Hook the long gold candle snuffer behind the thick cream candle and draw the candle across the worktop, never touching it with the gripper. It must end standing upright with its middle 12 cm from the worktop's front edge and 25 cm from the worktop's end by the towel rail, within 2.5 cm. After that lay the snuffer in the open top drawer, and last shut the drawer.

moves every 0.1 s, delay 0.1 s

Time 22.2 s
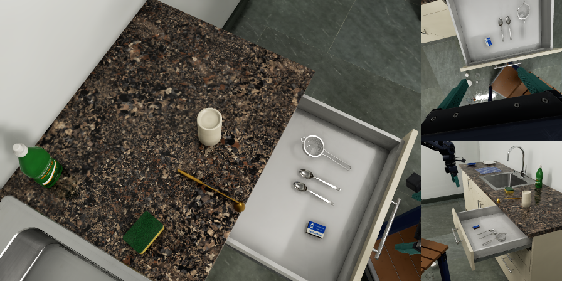C568 R604713291489599507546499589110e724606307

hold
R495502502
R486505506
R473510512499500499500
R461514517499501498500
R451518521497501496500
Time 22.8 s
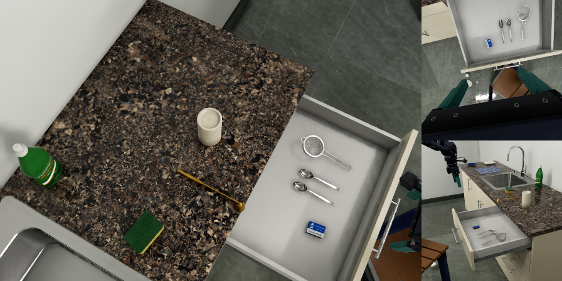C568 R600714292489599507546499589110e720607307

R445520523496502494493
R441522525495502493500
R440523524494502494484
R440523524493502495500e437536513
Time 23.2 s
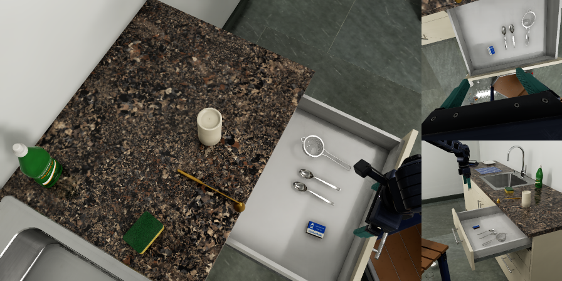C568 R583720299496600503548499588103e701614310

R440522524493503496485
R440522525493503497500
R439521525493503498485
R439522525493503500500
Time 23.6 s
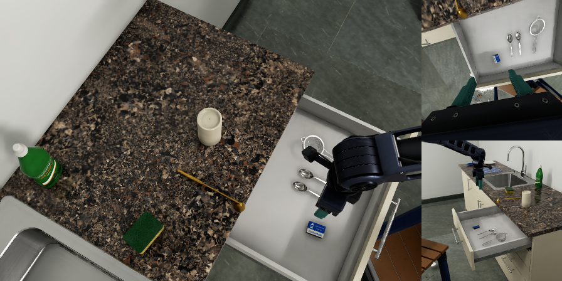C568 R563728307501600495550503586072e680627315

R439522524493503502484
R439523523493503504500
R438524524493504506485e457547518
R437522524493504508500
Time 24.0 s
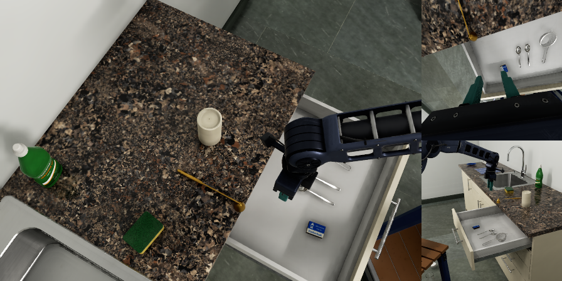C568 R545734314501599488553509584041e663642322

R436519526493504510493
R435514527494503512500
R434512528494503513500
R435514527495503513500
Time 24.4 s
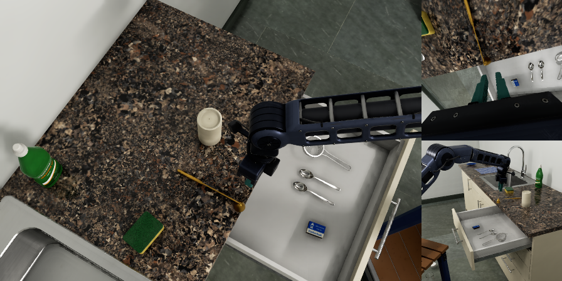C568 R522742324491598480555522581018e650659329

R436519524495502513500
R443528519496502512500
R454537512497502510500
R468538505498501507500
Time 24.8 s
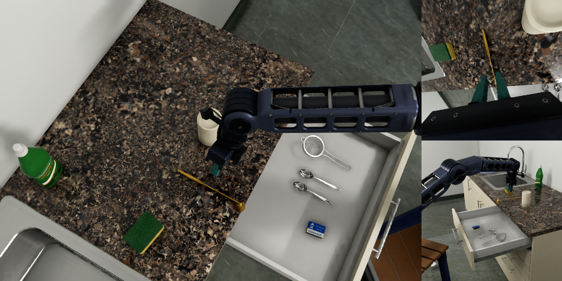C568 R503746331479595475554533578018e639680334

R480533500
R490522498
hold
hold
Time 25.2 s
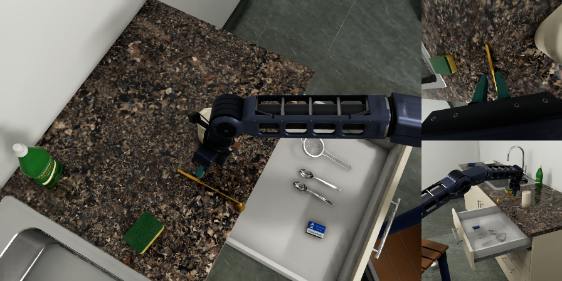C568 R493758333472592473552538576018e633694335

hold
R497508498
R494516496500501501500
R491523494
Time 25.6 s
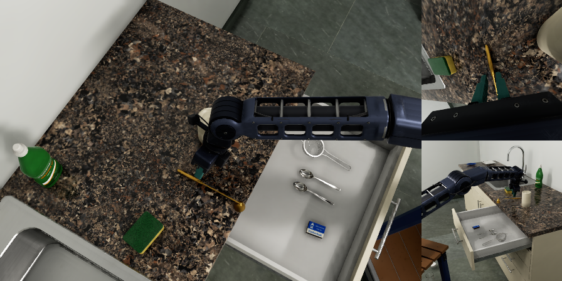C568 R492760333471592473552538576018e633694335

R491524494
R492520495
R494517496
R496510498
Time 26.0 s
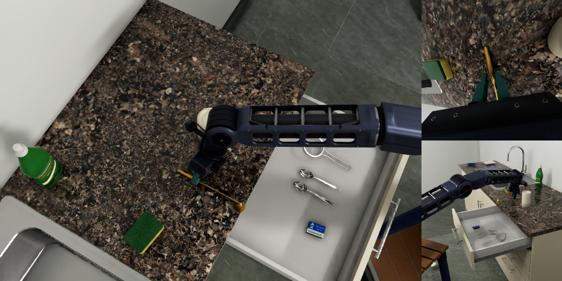C568 R489768331470592473552539576018e631701334

hold
hold
R500501499500500500482
hold
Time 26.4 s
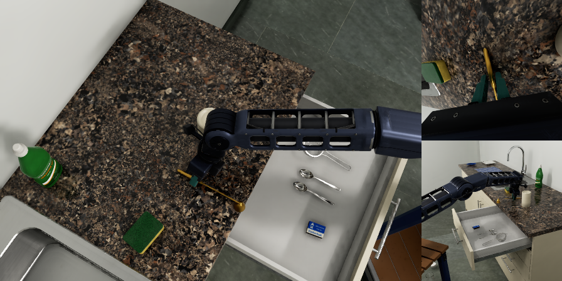C568 R488770331470592473552539576018e630704333

hold
hold
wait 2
R500490500
R499480501
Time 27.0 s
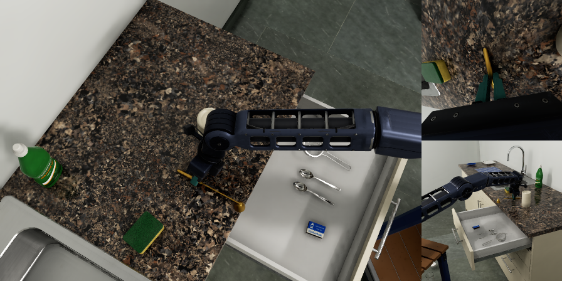C568 R488770331470592473552539576009e630704333

R499465503500504500500
R499459507500509500500
R499460513500515500500
R498464519500520500500
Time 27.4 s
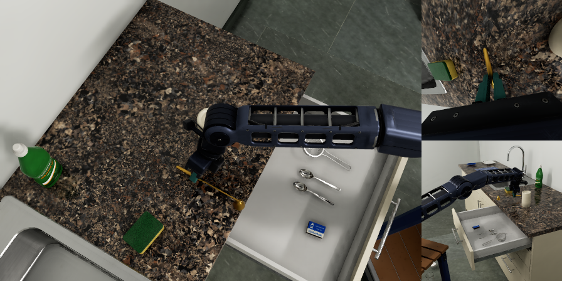C568 R488762331469592475555539574009e630701333

R497471523500523500500
R497474524500524500500
R497475525500524500500
R497476524500524500500
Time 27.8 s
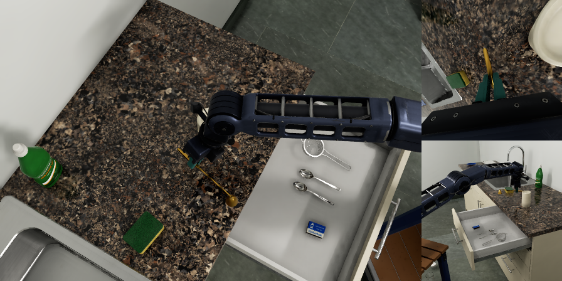C568 R487752337465592481569539561009e632694333

R497475524500525500500
R498475524500525500500
R499476525500525500500
R500476525500524500500
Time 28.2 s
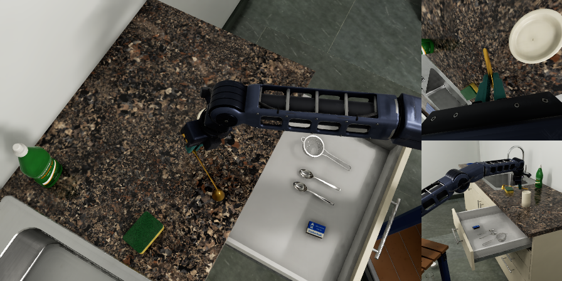C568 R486743346461592493585539536009e633692332

R502479526500524500500
R504481527500524500500
R508486530500524500500
R511490531500524500500
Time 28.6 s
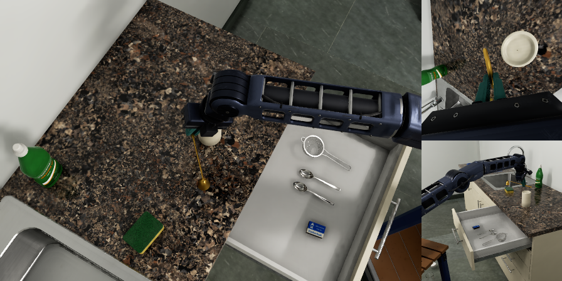C568 R487736355460592504591539511009e633692331

R513495532500525499500
R514497532500525500500e504489496
R514498532501525500500
R515498531501524500500
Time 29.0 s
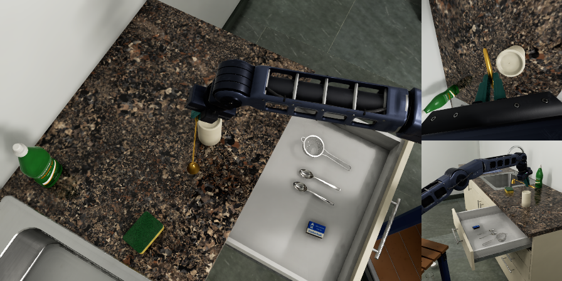C568 R490733365463592514591539485009e634689332

R515500532501524500500
R515501532500524499500
R515502532500524500500
R515502533500524500500
